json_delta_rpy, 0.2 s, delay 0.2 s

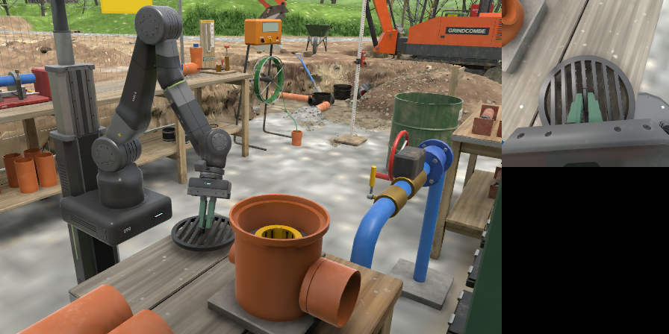R 481 -37 52, 21 -45 -87, -90 -43 0, 8. Base. Camera 1155 -741 577, -56 75 -35, 80 60 1

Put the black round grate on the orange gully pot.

{"arm": {"position": {"x": 4.9, "y": -1.6, "z": 46.7}, "rotation": {"roll": -1.0, "pitch": -0.4, "yaw": 0.5}, "grip": 0.00}}
